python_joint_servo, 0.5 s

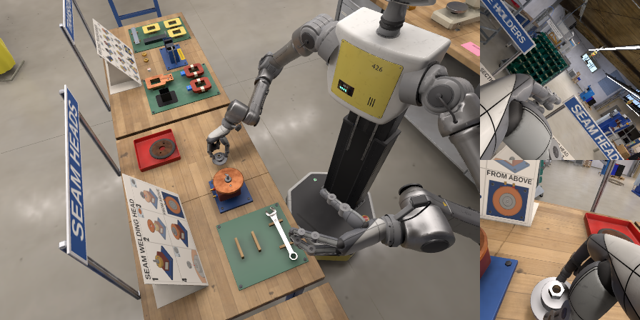R joints -8 45 -23 118 5 -58 84, 508 -373 52, 21 30 -93, 82 -57 0, 28, tips 13 17 134, 17 74 135, 7 48 69, -11 46 61. L joints 28 62 -11 123 71 -31 99, 648 224 535, 16 -99 -4, -98 -17 6, 104, tips 9 10 133, 25 -112 135, 7 -113 135, -11 -113 131. Torso joints 857. Base. Camera 927 370 1121, -35 -49 -80, -75 65 -7
right.servo_j([-0.146, 0.788, -0.406, 2.053, 0.081, -1.007, 1.474])
right.gripper.move(0.028)
right.move_thumb(0.013, 0.017, 0.134)
right.move_index(0.017, 0.074, 0.135)
right.move_middle(0.007, 0.048, 0.069)
right.move_ring(-0.011, 0.046, 0.061)
left.servo_j([0.483, 1.082, -0.186, 2.152, 1.231, -0.541, 1.725])
left.gripper.move(0.104)
left.move_thumb(0.009, 0.010, 0.133)
left.move_index(0.025, -0.112, 0.135)
left.move_middle(0.007, -0.113, 0.135)
left.move_ring(-0.011, -0.113, 0.131)
torso.move(0.857)
base.move(0.000, 0.000, 0.000)

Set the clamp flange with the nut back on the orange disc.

right.servo_j([-0.065, 0.875, -0.365, 2.265, 0.209, -1.244, 1.506])
right.gripper.move(0.008)
right.move_thumb(0.016, 0.044, 0.128)
right.move_index(0.020, 0.051, 0.129)
right.move_middle(0.007, 0.048, 0.068)
left.servo_j([0.482, 1.082, -0.186, 2.151, 1.233, -0.540, 1.723])
